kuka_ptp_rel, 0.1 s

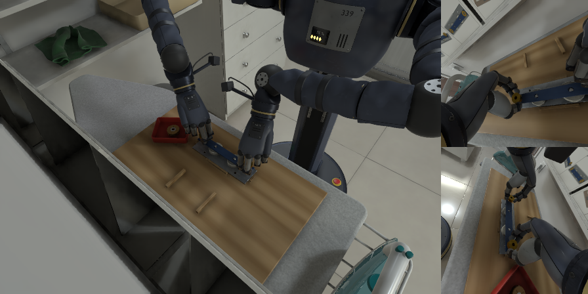R joints 101 71 -117 121 89 -38 -8, 444 -220 936, -1 -1 -100, 56 83 -1, 18, tips 15 31 123, 24 64 125, 6 64 125, -10 43 55, -22 42 51. L joints 91 6 -104 106 53 -91 114, 472 -57 936, 0 1 -100, -99 -17 0, 18, tips 15 -30 124, 23 -64 125, 5 -62 125, -10 -43 56, -22 -42 50. Torso joints 704. Base. Camera 859 129 1536, -52 -36 -78, -52 85 -5

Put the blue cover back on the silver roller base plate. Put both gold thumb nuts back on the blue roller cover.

R: PTP_REL {A1 -0.83, A2 0.40, A3 0.73, A4 2.37, A5 -8.94, A6 -2.01, A7 13.34}
R: GRIP(3.2)
L: PTP_REL {A1 0.32, A2 2.00, A3 -0.30, A4 1.25, A5 -0.93, A6 4.48, A7 -5.84}
L: GRIP(3.0)
